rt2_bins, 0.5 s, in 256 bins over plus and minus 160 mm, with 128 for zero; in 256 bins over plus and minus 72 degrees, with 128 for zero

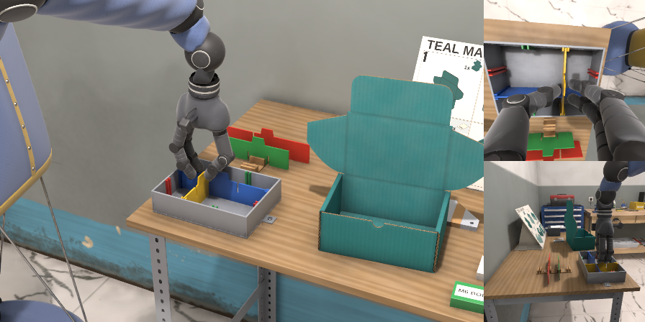R 610 14 80, -8 2 -100, -98 18 8, 12, tips 0 -18 176, 15 16 178, -15 17 178. Camera 1142 -1302 924, -28 82 -50, 95 31 -2

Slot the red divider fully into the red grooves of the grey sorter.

0 148 186 151 127 126 78 233 128 128 128 128 128 128 128 128 128
